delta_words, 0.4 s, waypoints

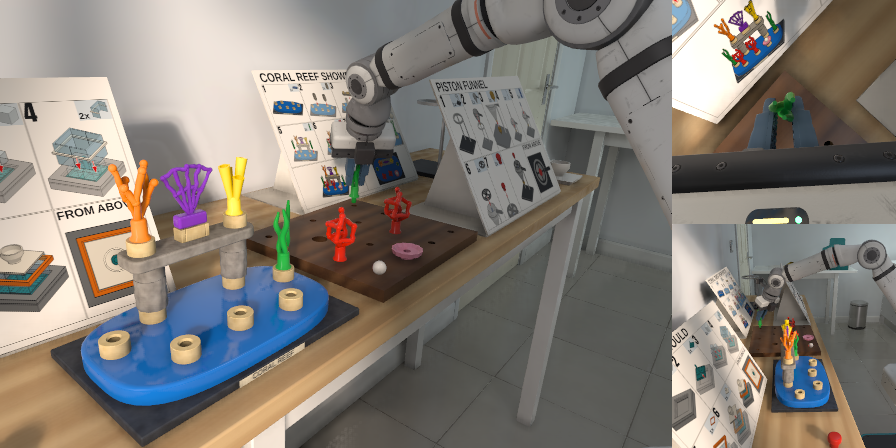R 46 235 916, -7 86 50, 99 0 13, 13. Base. Camera 1161, 1 34 94, 100 -4 0

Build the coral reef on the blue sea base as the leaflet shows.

R left 41 up 86 near 104 tipnear 7 tipright 1 close 13 B500500500
